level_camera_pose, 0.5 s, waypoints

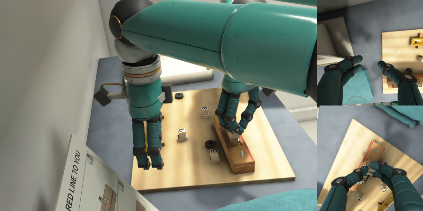R 121 427 611, -7 100 0, -83 -6 -56, 6, tips 0 -12 146, 12 7 145, -12 15 147. L -52 381 484, 0 100 -3, 13 3 99, 33, tips 0 26 146, 12 -25 147, -12 -24 146. Base. Camera 526, -6 51 86, 99 11 0
R530607403493600500417494444006t500500500i500500500m500500500 L487595371500600497513503599033t500500500i500500500m500500500 B500500500

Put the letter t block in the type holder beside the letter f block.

R530613403503600499417502444000t500505498m500492497
